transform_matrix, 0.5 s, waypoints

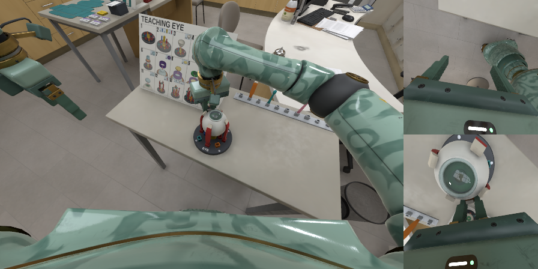R 486 -10 103, -1 -2 -100, -36 93 -1, 17. L 382 360 220, -1 0 -100, -42 -91 1, 96. Base. Camera 159 3 478, 52 2 -86, 4 -100 0
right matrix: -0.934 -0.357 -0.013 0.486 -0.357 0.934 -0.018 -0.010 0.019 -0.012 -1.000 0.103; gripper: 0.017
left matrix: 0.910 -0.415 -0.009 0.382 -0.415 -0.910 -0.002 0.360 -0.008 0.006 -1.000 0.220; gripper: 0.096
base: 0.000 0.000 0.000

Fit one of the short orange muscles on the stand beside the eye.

right matrix: -0.934 -0.358 -0.016 0.487 -0.357 0.934 -0.019 -0.011 0.021 -0.012 -1.000 0.099; gripper: 0.000
